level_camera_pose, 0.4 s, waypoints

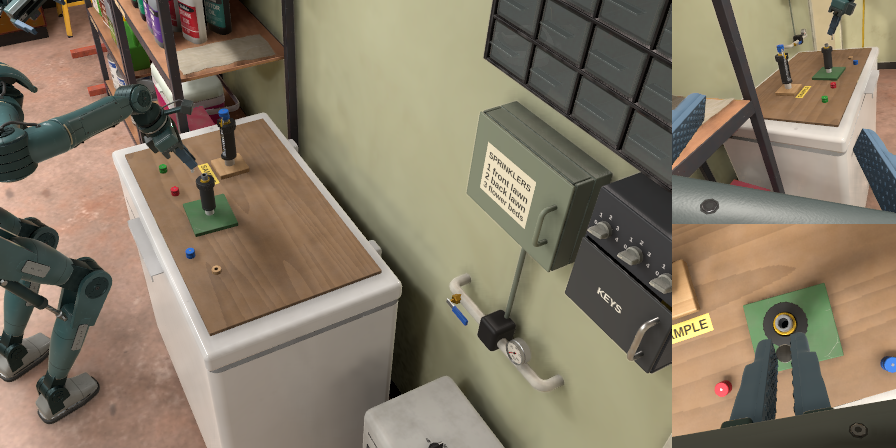R -334 953 1298, 44 89 16, 35 0 -94, 12. L -827 865 1878, 81 7 -59, -56 41 -72, 110. Base. Camera 1142, 0 66 75, 100 -1 0
R416738575544589516535500406012 L293716719581507441444541428110 B500500500

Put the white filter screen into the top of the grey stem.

R422740577543588517536500407010
